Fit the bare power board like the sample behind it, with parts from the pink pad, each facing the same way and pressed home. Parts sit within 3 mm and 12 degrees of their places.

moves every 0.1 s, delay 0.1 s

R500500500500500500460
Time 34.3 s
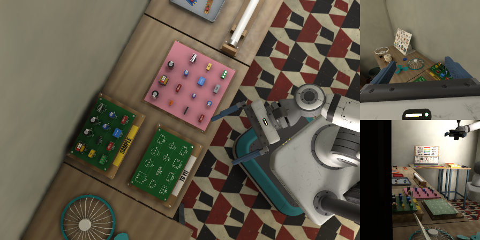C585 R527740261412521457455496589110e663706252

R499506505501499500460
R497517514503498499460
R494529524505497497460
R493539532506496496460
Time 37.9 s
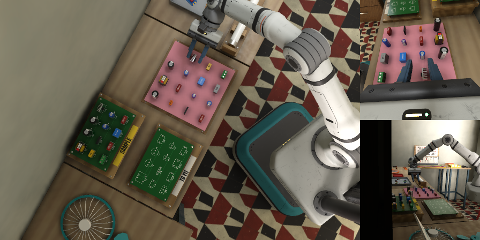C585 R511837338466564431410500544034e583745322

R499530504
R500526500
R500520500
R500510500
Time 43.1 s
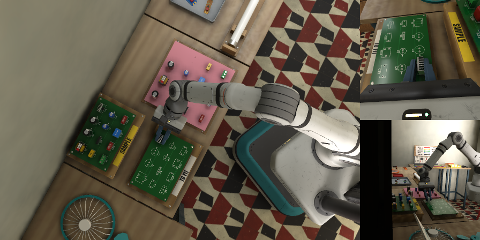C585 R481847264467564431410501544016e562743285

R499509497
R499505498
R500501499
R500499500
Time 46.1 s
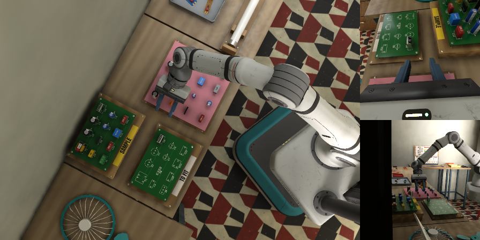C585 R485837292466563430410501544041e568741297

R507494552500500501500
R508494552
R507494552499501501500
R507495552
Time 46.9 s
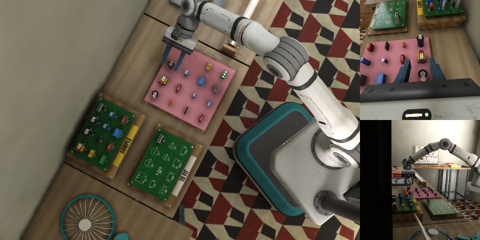C585 R489836332465561429410500544041e572755319

hold
hold
R500499500
R500501500
R500509500
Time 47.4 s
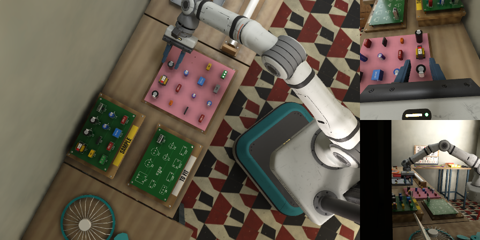C585 R489839333465561429410500544041e571758320

R500518499
R500522500
R500518500
R500510500
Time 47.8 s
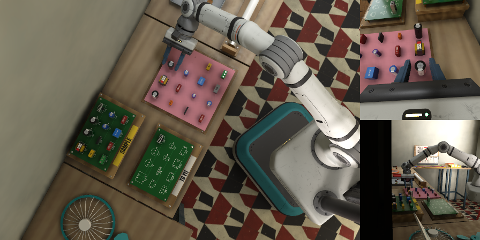C585 R489845333465561429410500544041e570761321

hold
hold
R500499500500500500460
hold
hold
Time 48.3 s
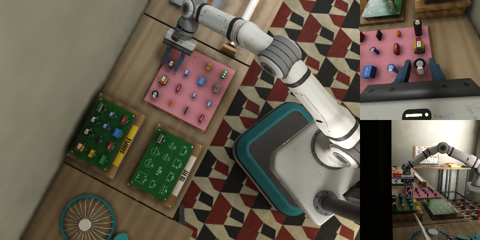C585 R489847333465561429410500544041e569763322

hold
hold
hold
hold
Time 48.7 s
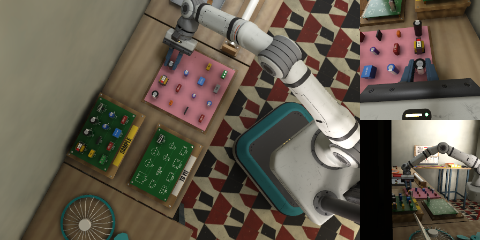C585 R489847333465561429410500544023e569763322

hold
R500494500
R500487499
R499473493
R497465485
R494469469
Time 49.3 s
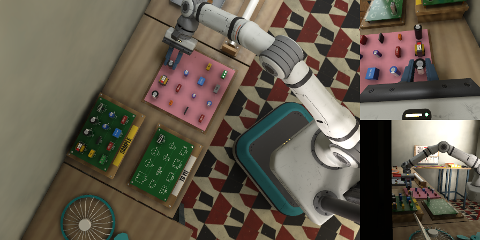C585 R489842332465561429410500545023e570759321

R490481456
R488492448
R488497446
R488499445
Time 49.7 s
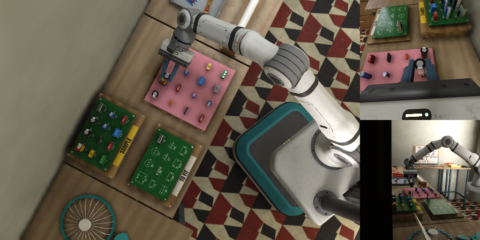C585 R486833316465561429410500545023e571748311

R488499445
R488499446
R488499446
R487499446
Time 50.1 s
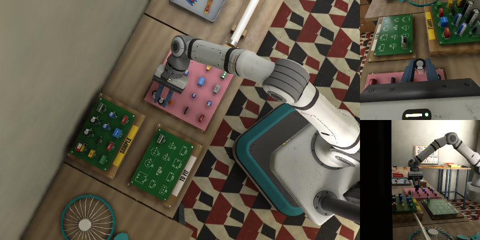C585 R481833294465561429410500545023e568742299

R487499446
R488499446
R488499446
R488498445
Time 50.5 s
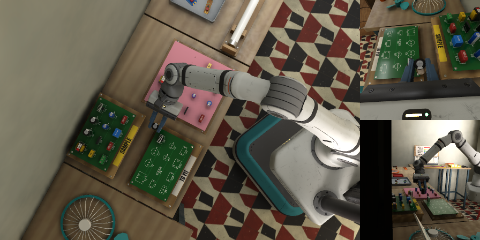C585 R476833271465561429410500545023e566739288

R488499446
R489505450
R490513456
R493520471
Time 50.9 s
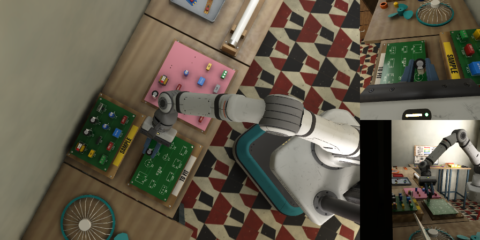C585 R472833249465561429410500544023e564738277

R497523486
R500517497
R500509500
R500502500
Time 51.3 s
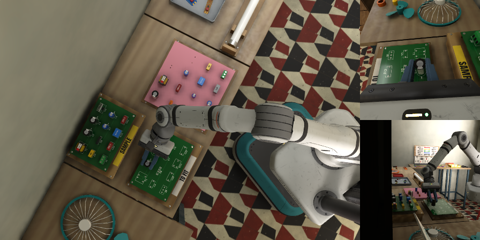C585 R471841242465561429411500545023e560743273

hold
hold
R501501500
R501504500
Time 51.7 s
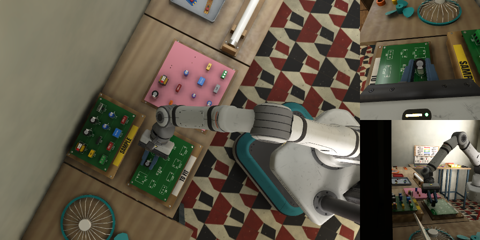C585 R470842242465561429410500545023e559743273

R500506500
R500506500
R499508499
R499511498
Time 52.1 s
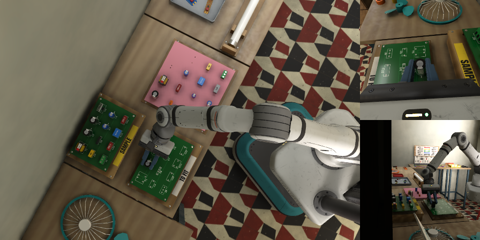C585 R471844242465561429410500545023e559744273

R498512497
R498513497
R498514496
R498513496
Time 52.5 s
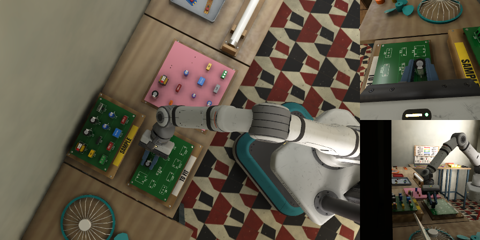C585 R470844241465561429410500544023e558745273

R499509498
R500505499
R500502500
R500499500
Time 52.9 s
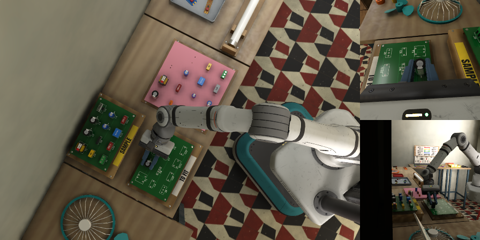C585 R470844241464561429410500544023e558745273

hold
R501499501501500500500
hold
hold
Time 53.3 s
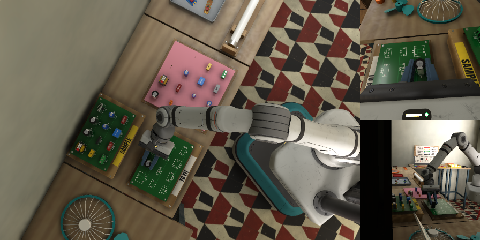C585 R470844241465561429410500545023e558745273

R500499501500500500510
hold
hold
hold
hold
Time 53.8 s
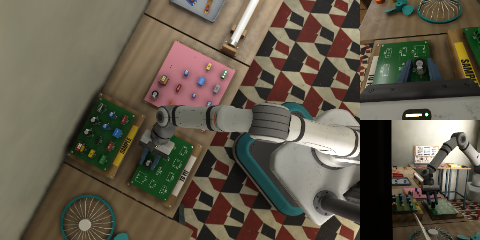C585 R470844242465561429410500545033e558744273

hold
R501487502
R502475508
R505473525
R508482543500500500513
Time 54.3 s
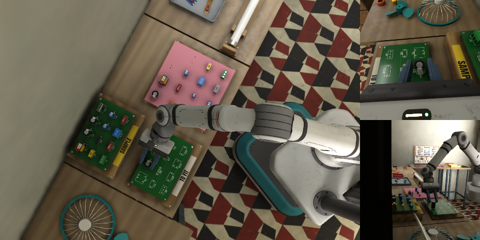C585 R470841242464561429410499545033e560742274

R509493555
R510499557
R510503557
R510504558
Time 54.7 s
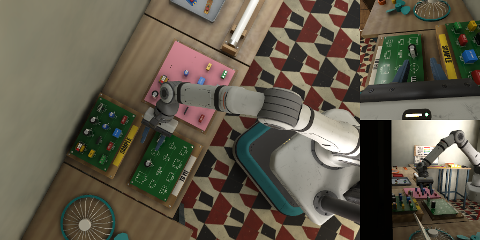C585 R474835263464561429411499545046e564740284

R511504558
R510503557
R510503557
R510503557
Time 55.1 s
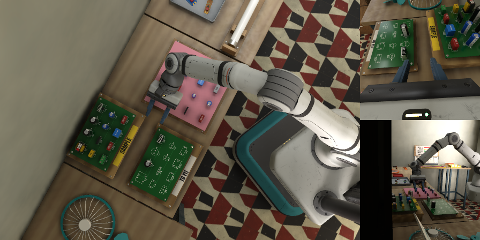C585 R477836287464561429410499545046e565744296

R510504557
R510504555
R508508546
R506510534
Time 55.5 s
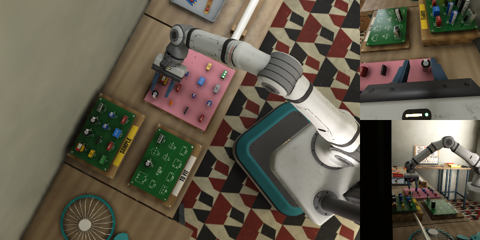C585 R481838310464561429410499544046e567751308

R503508517
R501503506
hold
hold
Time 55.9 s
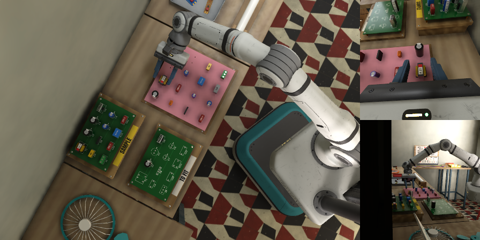C585 R482841319464561429410499544046e567756314

R500510499
R500520499
R500523499499500500500
R500518500
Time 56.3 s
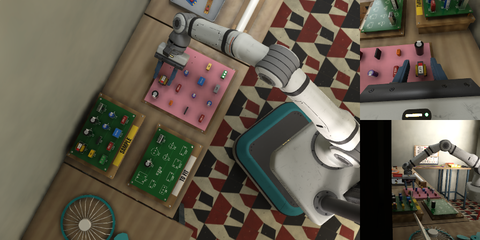C585 R482845319464561429410499544046e566758314

R501510500
hold
hold
R500500499500500500460
R500500500500500500460
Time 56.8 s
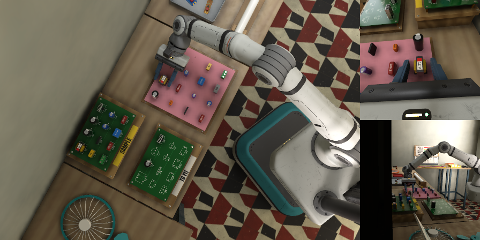C585 R482850319464560429410499544046e565761315

R500500500500500500460
R501499500500500500460
hold
hold
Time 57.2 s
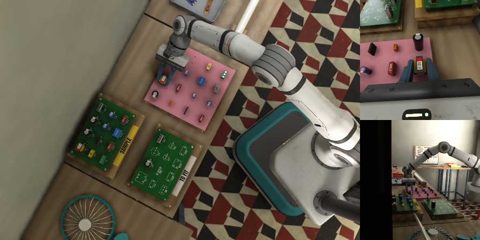C585 R482850319464560429410499544026e565761315

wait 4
R500499500
hold
hold
hold
R500494500
R500486499
R499471495
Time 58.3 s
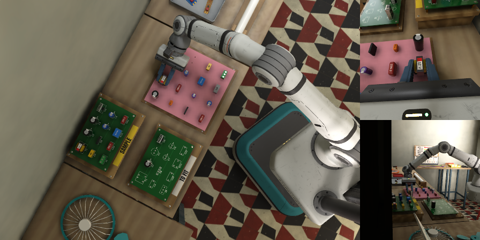C585 R482849319464560429410500544025e565761315

R498460488
R494460474
R491470459
R488484448
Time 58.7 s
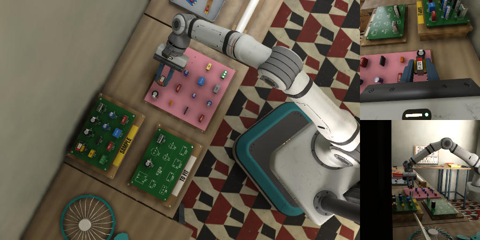C585 R481835314464560429410499545025e568752310

R488493444
R487498444
R487499444
R487499444
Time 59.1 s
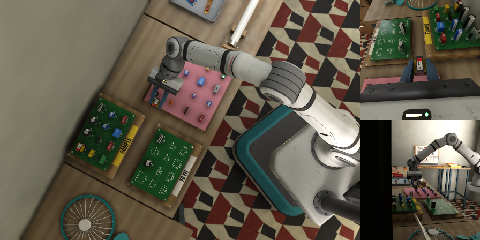C585 R477831292464560429410500544025e567744298

R488499443
R488499443
R487499444
R487499444
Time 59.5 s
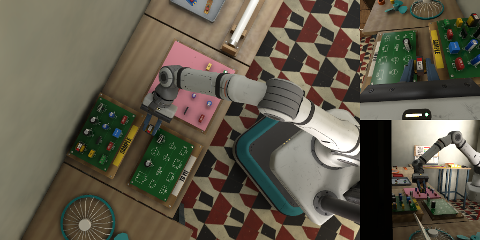C585 R472831269464560429410500544025e564741286

R487500444
R488500443
R488502445
R489511452
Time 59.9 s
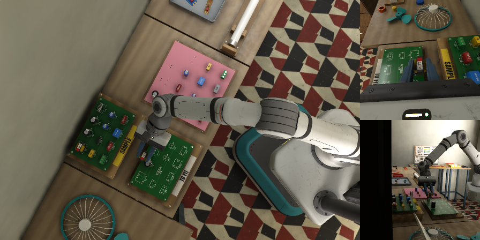C585 R467831245465561429410500544025e562740274

R492522462
R495529477
R497528489
R499518498
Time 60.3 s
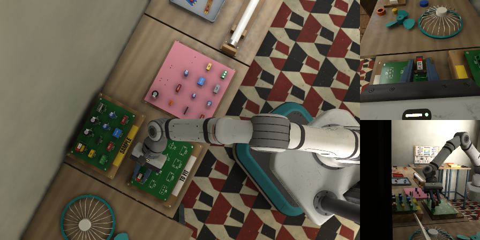C585 R464839229465561429410500544025e557745266

R500508500
hold
hold
R500500500
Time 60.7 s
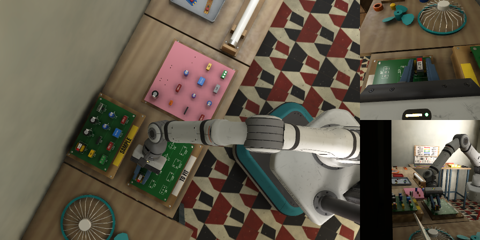C585 R464844228464560429410500544025e555748266

hold
R501500500
R501502500
R501504500
R500506500
R500507500
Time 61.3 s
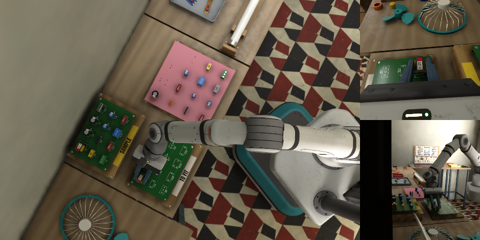C585 R464845228464560429410500545025e555748266

R500507499
R499508498
R499510497
R498513496
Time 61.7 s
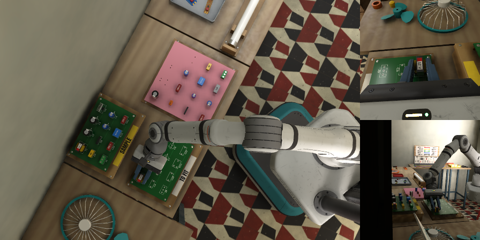C585 R464847228464560429411499545025e554750266

hold
hold
R499508497
R499504499
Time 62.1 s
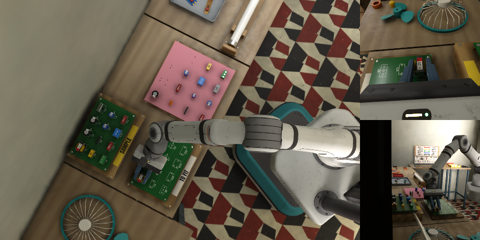C585 R464847229464560429410499545025e554750266

R500501499
R500499500
R500498500
hold
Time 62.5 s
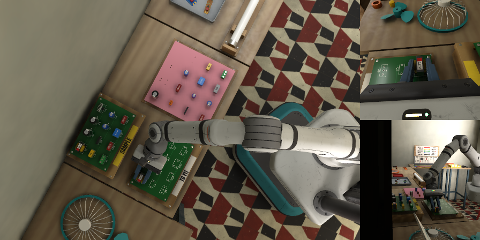C585 R464847228464560429410500545025e554749266

hold
R500499500500500500510
hold
hold
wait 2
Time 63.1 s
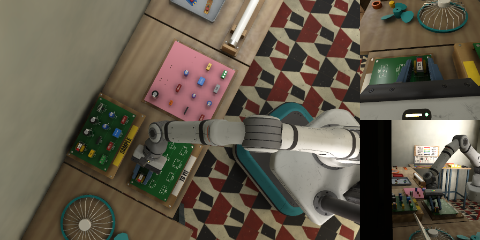C585 R464847228464560429410500545035e554749266

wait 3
R502487501
R505473505500498500500
R516466516501490500500
R527471527503480499495
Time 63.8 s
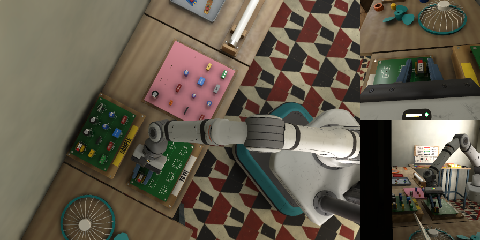C585 R465842229465560428410500544035e556746267

R536484538506471498500
R543496544509466498500
R546506547514461498500
R545507549518457500500
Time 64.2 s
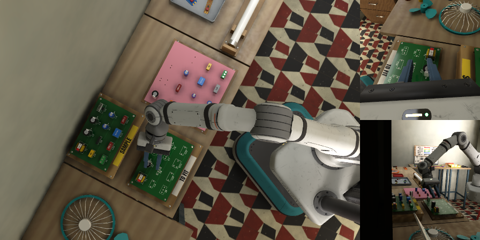C585 R478834243492566425400498510030e559744274

R542507549521454504500
R539506548521452507500
R537505546517450509500
R535505545513449509500
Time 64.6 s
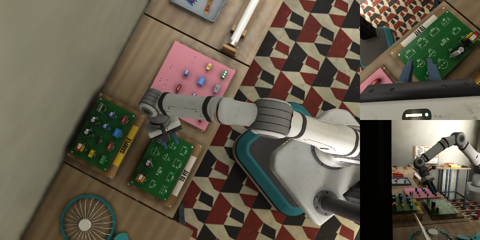C585 R494837263526584452413498450030e560743276

R534504545507448506500
R534503544502447500500
R535502544499447492500
R536502544499448486500
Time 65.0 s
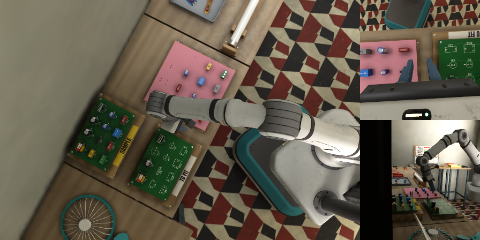C585 R508838281540591486468500405030e564738275

R537501546502450482500
R537500549505451480500
R536500551507454482500
R535500552508457485500
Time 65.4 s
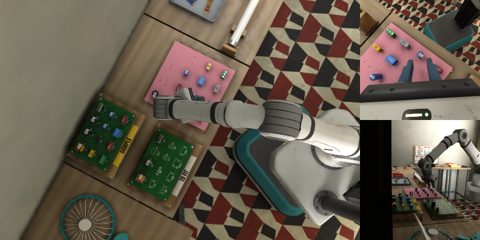C585 R522839300556580523536501407030e564738274

R535500552508460490500
R533502549506464493500
R527507539504472496500
R519511528502481498500
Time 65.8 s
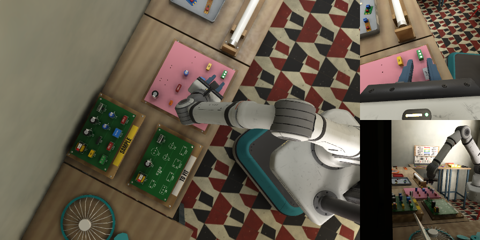C585 R536839322544567559580500440030e571730275

R510509514500489500500
hold
R500500500500499500500
hold
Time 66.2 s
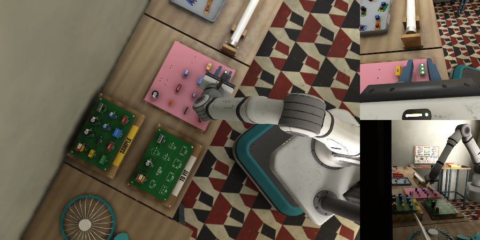C585 R541842329533566567590500456030e574728277

R500502500
R502509500
R503518500
R502521500
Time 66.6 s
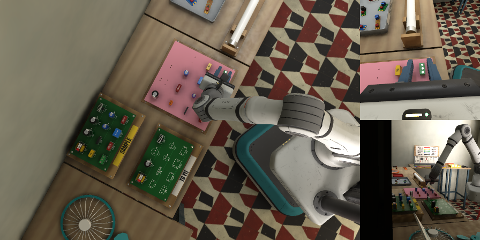C585 R541844329533566567590500456030e573729277

R501518500
R500510499
hold
hold
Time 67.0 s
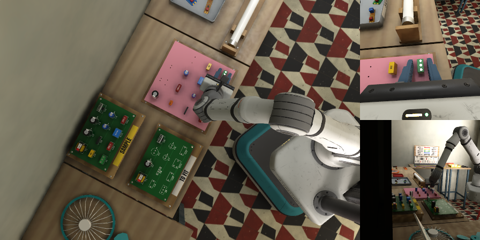C585 R541851329534566567590500456030e569733278

R501499500500500500470
hold
hold
R500500500
hold
